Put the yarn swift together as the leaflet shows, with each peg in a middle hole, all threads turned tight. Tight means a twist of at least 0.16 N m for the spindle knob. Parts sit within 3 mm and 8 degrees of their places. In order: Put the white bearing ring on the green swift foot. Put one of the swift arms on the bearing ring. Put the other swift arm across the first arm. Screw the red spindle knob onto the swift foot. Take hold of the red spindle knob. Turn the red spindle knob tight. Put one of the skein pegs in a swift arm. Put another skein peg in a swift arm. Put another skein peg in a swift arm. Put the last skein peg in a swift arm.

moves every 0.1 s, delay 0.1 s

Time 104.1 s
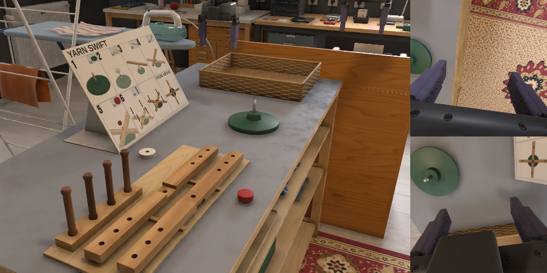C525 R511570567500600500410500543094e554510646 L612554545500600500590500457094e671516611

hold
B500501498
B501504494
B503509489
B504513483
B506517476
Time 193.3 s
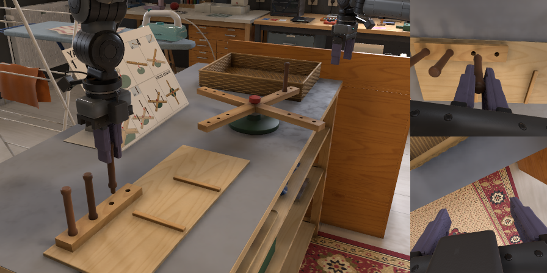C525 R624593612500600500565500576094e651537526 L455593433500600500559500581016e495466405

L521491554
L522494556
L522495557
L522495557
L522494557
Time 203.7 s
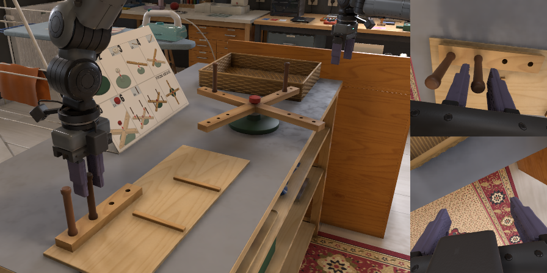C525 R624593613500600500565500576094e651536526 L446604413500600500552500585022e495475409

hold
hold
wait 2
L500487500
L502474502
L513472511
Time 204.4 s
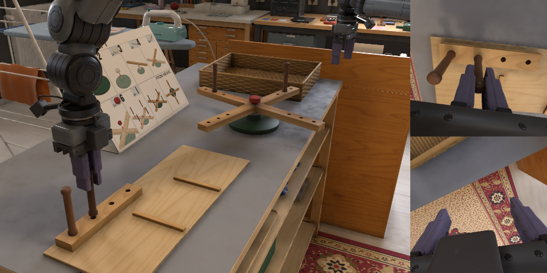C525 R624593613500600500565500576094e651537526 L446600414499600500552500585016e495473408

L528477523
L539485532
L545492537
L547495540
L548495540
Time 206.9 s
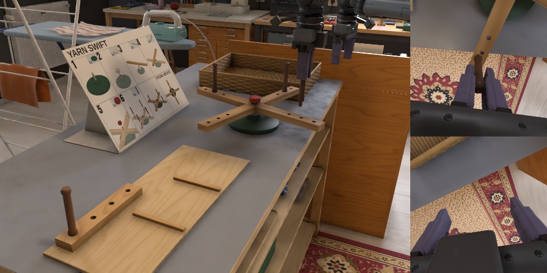C525 R624593613500600500565500576094e651537526 L569581516499600500552501585016e504484496

L502514501
L500509500
L499506500
L499505500
L500503499
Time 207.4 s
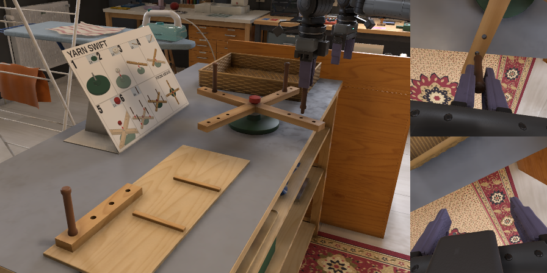C525 R624593613500600500565500576094e651537526 L569586516500600500552500585016e505487495

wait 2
L500500500
hold
L499503500
L498505499
L498506499
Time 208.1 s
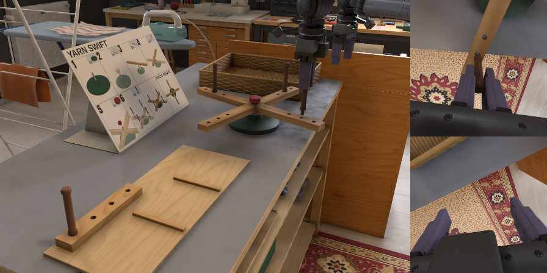C525 R624593613500600500565500576094e651537526 L569587516500600500552500585016e505488494

L499506500
L500507500
L500508500
L500508500
L500508500
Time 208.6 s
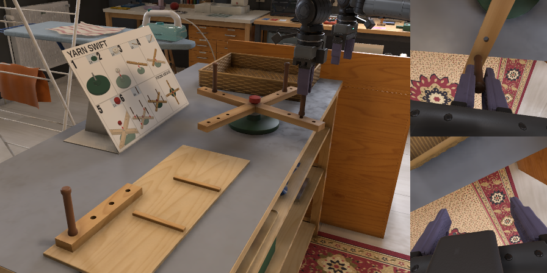C525 R624593613500600500565500576094e651537526 L568591516500600500552500585016e505490493

L500505500
hold
hold
L500500500500500500520
hold
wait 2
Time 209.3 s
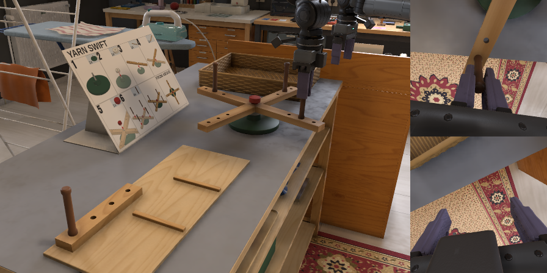C525 R624593613500600500565500576094e651537526 L568593516500600500552500585016e506491493

hold
hold
hold
hold
hold
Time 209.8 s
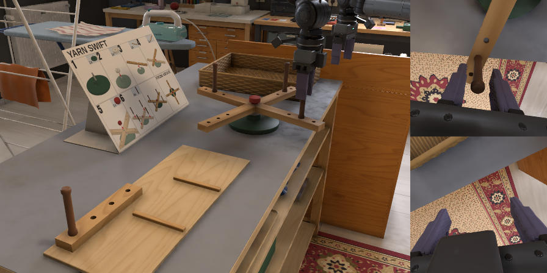C525 R624593613500600500565500576094e651537526 L568593516500600500552500585036e506491493

L500488500
L500475500
L499467501
L496466497
L481476483e480479485
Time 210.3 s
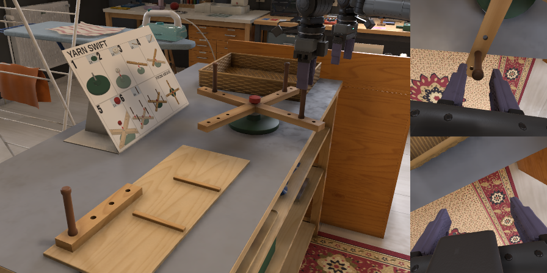C525 R624593613500600500565500576094e651537526 L568583516500600500552500585036e504486494

L465490468e469482462
L456498460e466485445
L454502459e468485434
L454503459500499500500e474484427
L454503459e482482425
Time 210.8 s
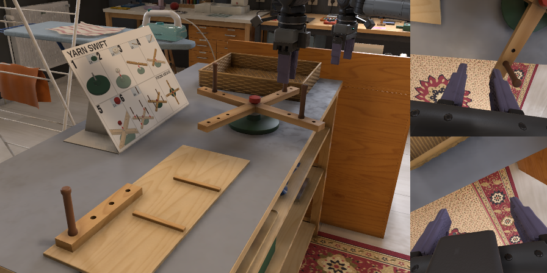C525 R624593613500600500565500576094e650537526 L550577500500600500552500585036e489476472

L455503459e490482421
L455503459e502490412
L455503459e513494410
L454503458e520489421
L453503458
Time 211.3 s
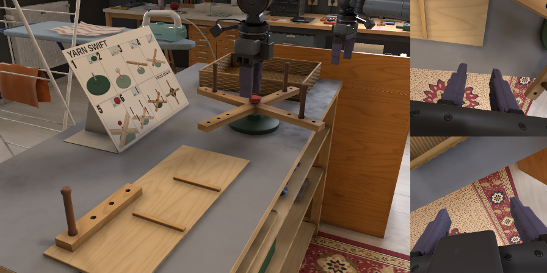C525 R624593613500600500565500576094e650537526 L525579477500600500551500586036e487469426

L454503459500499500500
L454503459
L454503460
L454503460
L454503459
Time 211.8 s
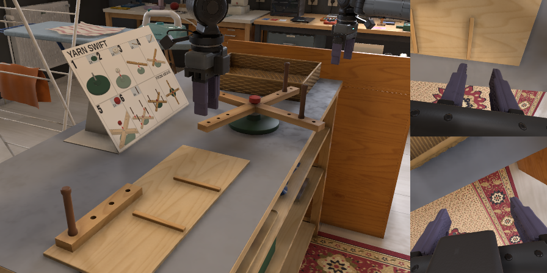C525 R624593613500600500565500576094e650536526 L499580453500600500551500586036e499461397

L454502459
L455502459
L455503459500499500500
L454503459
L454503460
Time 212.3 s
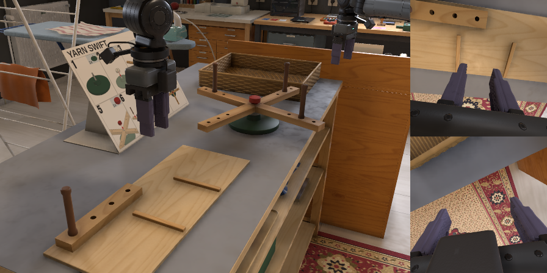C525 R624593613500600500565500576094e651536526 L471582428501600500550499587036e505459390

L454502460
L454502459
L455504461
L463510467499499501500
L473517475
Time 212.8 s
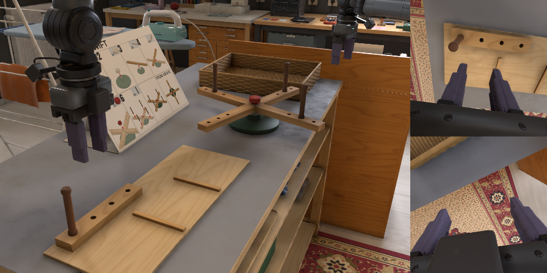C525 R624593613500600500565500576094e651536526 L448584408501600501550499587036e500462396

L486520487
L496519497
L500512500
hold
hold
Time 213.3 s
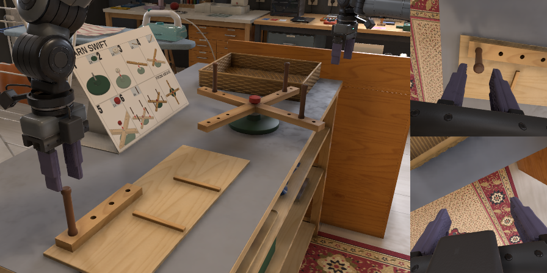C525 R624593613500600500565500576094e651536526 L440593401500600500549500587036e496470405

L500500500
L500502500
L499508500
L499515501
L500518501
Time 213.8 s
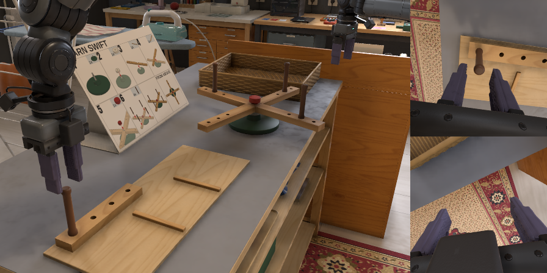C525 R624593613500600500565500576094e651536526 L440594401500600500549500587036e496472406

L500518500
L499516500
L499513500
L500507500
hold
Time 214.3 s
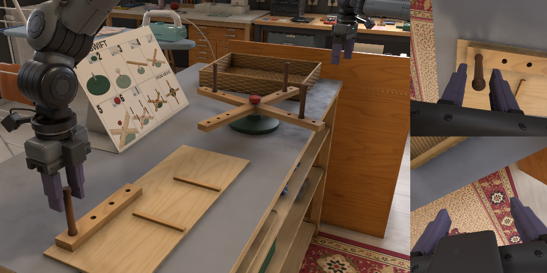C525 R624593613500600500565500576094e651536526 L440604401500600500549500587036e495480412

hold
hold
L500500500500500500464
hold
hold
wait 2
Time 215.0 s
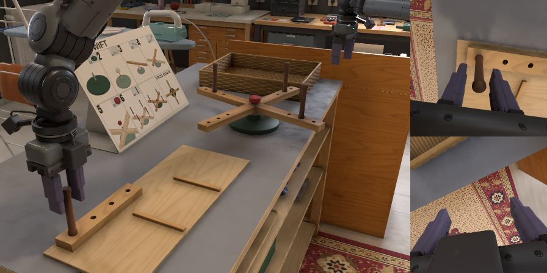C525 R624593613500600500565500576094e651536526 L440604401500600500549500587036e495480412

hold
hold
hold
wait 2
L500487500e498484493
L501474503
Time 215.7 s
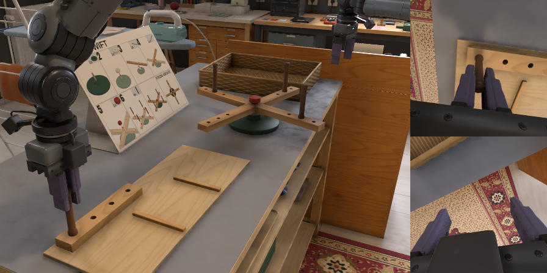C525 R624593613500600500565500576094e651536526 L440603401500600500549500587016e495480412

L509471515
L520476531
L528484543
L531491550
L532493552
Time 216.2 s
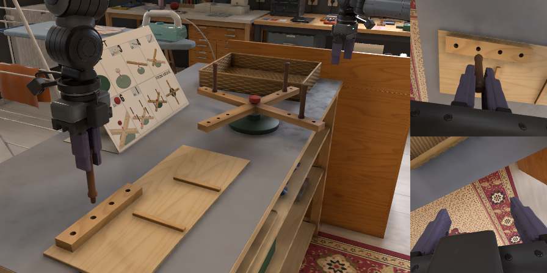C525 R624593613500600500565500576094e651536526 L449590416499600499549501587016e497465401

L532493553
L532494552
L533494553
L533493552e491501514
L533493552e488502520
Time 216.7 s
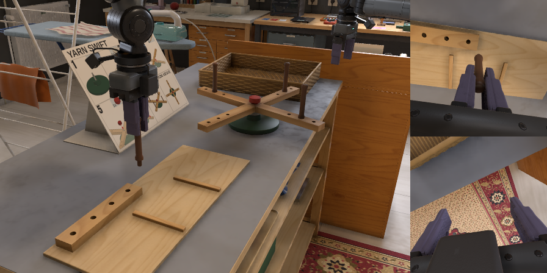C525 R624593613500600500565500576094e651537526 L469586448500600499549501587016e496464403

L532493552e487502523
L533494552
L532494552
L533494552
L533493553
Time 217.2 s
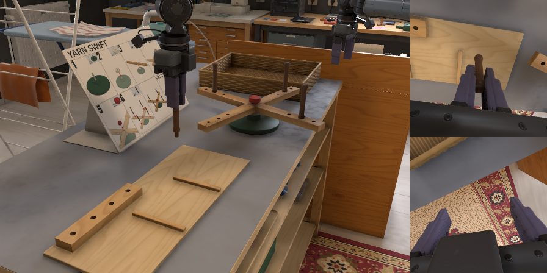C525 R624593613500600500565500576094e651537526 L486583475500600500549501587016e490466415

L532493552
L532493551e491508548
L533493552e493506551
L531494550e497506552
L528497545
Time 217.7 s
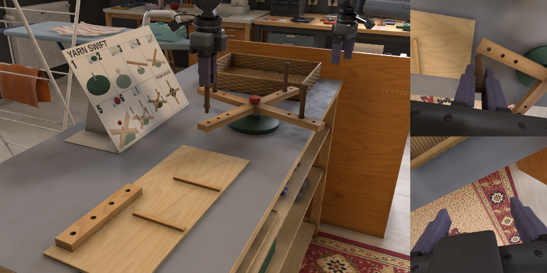C525 R624593613500600500565500576094e651537526 L504579504500600500549500587016e484471441

L518508529
L507517511
L501515501
L499509499501501500500
L500507500
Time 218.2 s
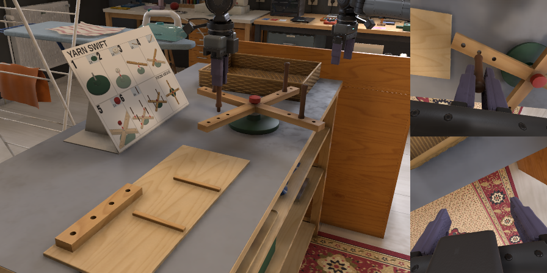C525 R624593613500600500565500576094e651537526 L510584514500600500549500587016e486477456

L500506499
L500503500
hold
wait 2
L500503500
L499506501
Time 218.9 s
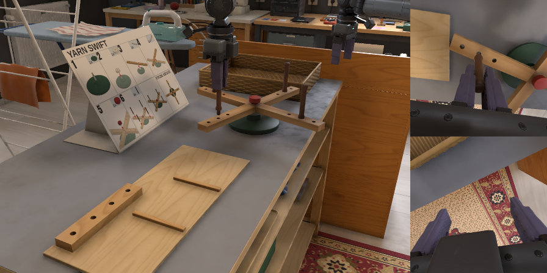C525 R624593613500600500565500576094e651537526 L510586514500600500550500587016e486478456

L500507501
L500506500
L500507499
L500508500
L500509500
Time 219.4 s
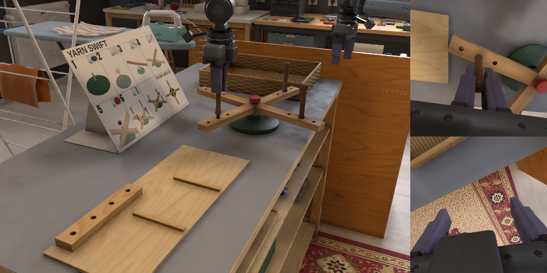C525 R624593613500600500565500576094e651537526 L510590514500600500550500587016e487480457

L500508500
L500505500
hold
hold
L500500500500500500520
hold
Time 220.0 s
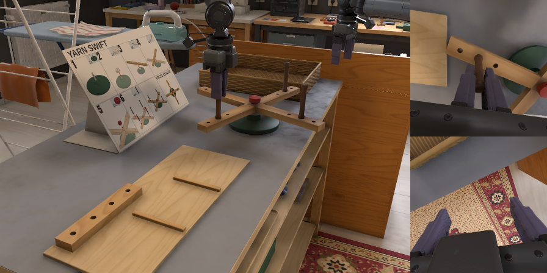C525 R624593613500600500565500576094e651537526 L510593515500600500550500587016e488482457

hold
hold
hold
hold
hold
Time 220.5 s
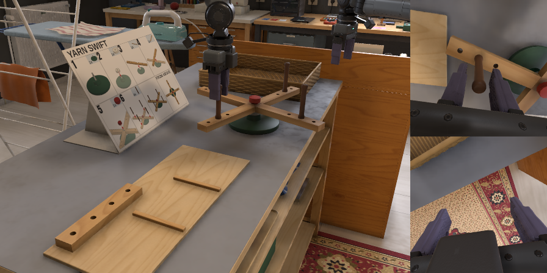C525 R624593613500600500565500576094e651537526 L510593515500600500550500587036e488482457

hold
L500488500
L500475500
L500467499
L502464497500500500535e493478494
L509465489e494480490
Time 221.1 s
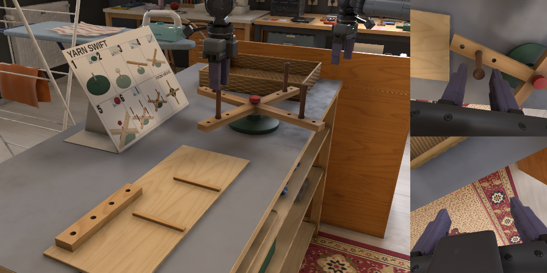C525 R624593613500600500565500576094e650537526 L510581514500600500550500587036e485474454

L516470481
L522480474
L525487471
L521492476
L513496485
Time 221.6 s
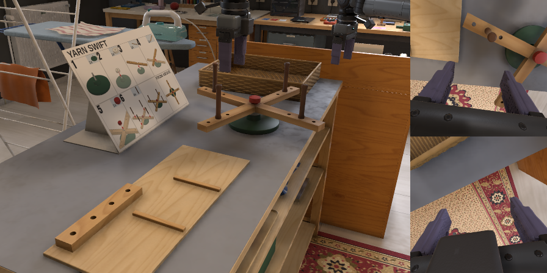C525 R624593613500600500565500576094e650537526 L519569503500600501550500587071e484470446

L506498493
hold
hold
hold
hold
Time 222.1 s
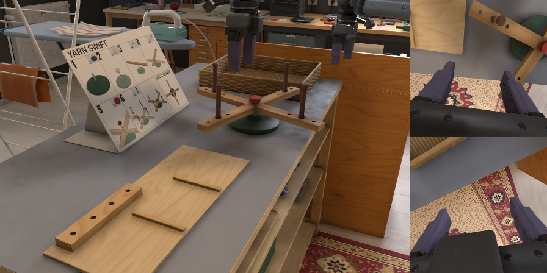C525 R624593613500600500565500576094e651537526 L523568499500600500550500587071e484470444

hold
hold
hold
hold
hold
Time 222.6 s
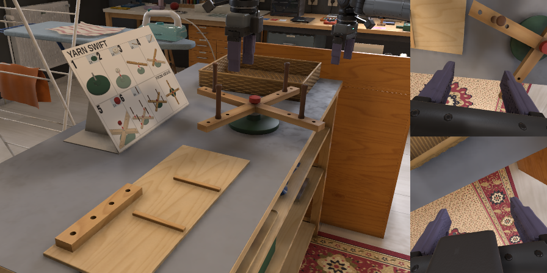C525 R624593613500600500565500576094e651537526 L523568499500600500550500587071e484470444

done
